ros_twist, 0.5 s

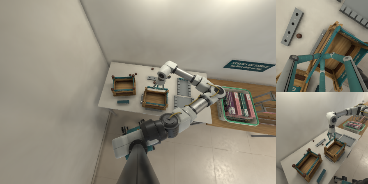R 378 -356 185, 2 -1 -100, -88 47 -2, 1, tips 0 -10 199, 5 4 198, -4 4 199. Base. Camera 32 -31 1134, 36 -12 -92, -34 -94 0

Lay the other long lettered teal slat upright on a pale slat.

twist: {linear: {x: 0.000, y: 0.003, z: -0.030}, angular: {x: -0.02, y: -0.01, z: -0.02}}
gripper: {position: 0.012}
thumb: {thumb_x: 0.000, thumb_y: 0.000, thumb_z: -0.002}
index: {index_x: 0.002, index_y: 0.000, index_z: 0.001}
middle: {middle_x: -0.002, middle_y: -0.002, middle_z: 0.000}
cmd_vel: {linear: {x: 0.000, y: 0.000}, angular: {z: 0.000}}
